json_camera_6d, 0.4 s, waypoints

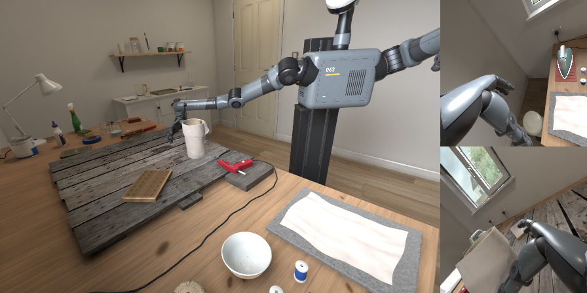R -171 -73 1050, 69 50 -52, -71 33 -63, 96, tips 16 -37 106, 32 130 106, 6 131 108, -20 130 104. L 493 -160 410, 6 91 41, 2 -41 91, 96, tips 17 13 122, 29 -106 123, 6 -107 125, -18 -107 121. Camera 1256, -6 -91 -41
{"right": {"position": [-0.171, -0.073, 1.050], "rotation": [0.143, -0.802, -0.581, -0.707, 0.328, -0.627], "gripper": 0.096, "thumb": [0.016, -0.037, 0.106], "index": [0.032, 0.130, 0.106], "middle": [0.006, 0.131, 0.108], "ring": [-0.020, 0.130, 0.104]}, "left": {"position": [0.493, -0.160, 0.410], "rotation": [-0.998, 0.045, 0.042, 0.019, -0.410, 0.912], "gripper": 0.096, "thumb": [0.017, 0.013, 0.122], "index": [0.029, -0.106, 0.123], "middle": [0.006, -0.107, 0.125], "ring": [-0.018, -0.107, 0.121]}}

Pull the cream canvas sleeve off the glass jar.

{"right": {"position": [-0.172, -0.066, 1.057], "rotation": [0.117, -0.801, -0.587, -0.718, 0.340, -0.607], "gripper": 0.096, "thumb": [0.017, -0.037, 0.107], "index": [0.032, 0.129, 0.106], "middle": [0.006, 0.131, 0.108], "ring": [-0.021, 0.130, 0.104]}, "left": {"position": [0.494, -0.160, 0.410], "rotation": [-0.998, 0.045, 0.042, 0.020, -0.411, 0.911], "gripper": 0.096, "thumb": [0.017, 0.013, 0.122], "index": [0.029, -0.106, 0.123], "middle": [0.006, -0.107, 0.125], "ring": [-0.018, -0.107, 0.121]}}
